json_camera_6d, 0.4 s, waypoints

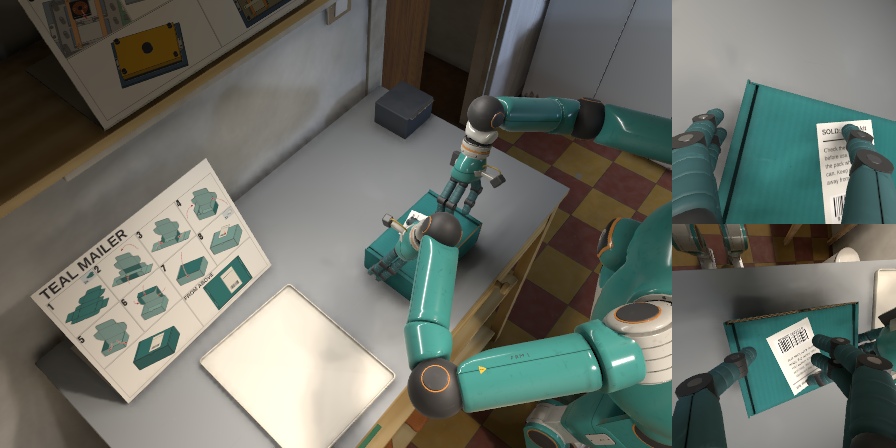R 265 -23 1318, -14 84 53, -70 29 -65, 61, tips 0 -39 145, 12 39 146, -12 38 146. L 129 53 1333, -29 17 94, 55 -78 31, 126, tips 0 74 146, 12 -73 147, -12 -73 147. Base. Camera 2008, -1 -60 -80
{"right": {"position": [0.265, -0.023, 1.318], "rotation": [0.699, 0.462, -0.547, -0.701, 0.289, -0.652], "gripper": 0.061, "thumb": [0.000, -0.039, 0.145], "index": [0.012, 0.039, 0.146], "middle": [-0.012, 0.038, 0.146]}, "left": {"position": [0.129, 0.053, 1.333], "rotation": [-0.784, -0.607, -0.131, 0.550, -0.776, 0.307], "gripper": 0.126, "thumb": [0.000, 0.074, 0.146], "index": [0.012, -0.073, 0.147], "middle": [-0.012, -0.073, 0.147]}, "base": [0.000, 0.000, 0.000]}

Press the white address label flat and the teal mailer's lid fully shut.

{"right": {"position": [0.261, -0.013, 1.318], "rotation": [0.864, 0.351, -0.360, -0.498, 0.503, -0.706], "gripper": 0.063, "thumb": [0.000, -0.040, 0.145], "index": [0.012, 0.038, 0.146], "middle": [-0.012, 0.038, 0.147]}, "left": {"position": [0.127, 0.056, 1.335], "rotation": [-0.780, -0.614, -0.121, 0.555, -0.768, 0.321], "gripper": 0.115, "thumb": [0.000, 0.067, 0.148], "index": [0.012, -0.073, 0.146], "middle": [-0.012, -0.073, 0.147]}, "base": [0.000, 0.000, 0.000]}
